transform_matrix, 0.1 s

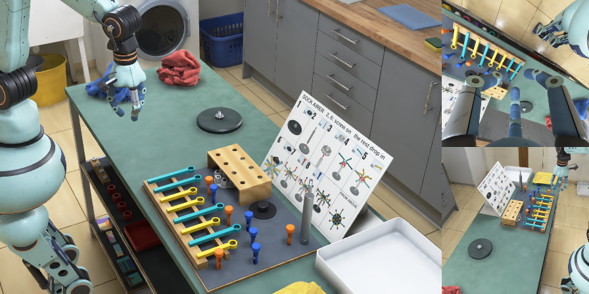R 250 -323 355, 0 0 -100, 0 100 0, 35, tips 0 -25 149, 22 13 149, -22 13 149. Base. Camera -148 -1638 1158, 38 74 -56, 89 -45 0
matrix: -1.000 0.001 0.003 0.250 0.001 1.000 0.003 -0.323 -0.003 0.003 -1.000 0.355; gripper: 0.035; thumb: 0.000 -0.025 0.149; index: 0.022 0.013 0.149; middle: -0.022 0.013 0.149
base: 0.000 0.000 0.000

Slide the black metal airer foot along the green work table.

gripper: 0.025; thumb: 0.000 -0.021 0.147; index: 0.018 0.010 0.147; middle: -0.018 0.010 0.147
